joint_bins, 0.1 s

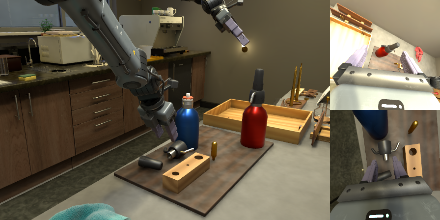R joints 2 34 -73 89 2 -29 -154, 247 -67 113, 32 39 -86, 78 -63 0, 43. L joints 22 47 -30 87 -50 -2 -114, 562 234 386, 45 -63 -63, -54 -75 37, 94. Torso joints 748. Base. Camera 181 -857 432, 7 95 -29, 100 -8 0

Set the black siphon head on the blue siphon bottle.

130 123 127 117 125 134 128 117 128 128 128 128 128 128 128 255 128 128 128 128
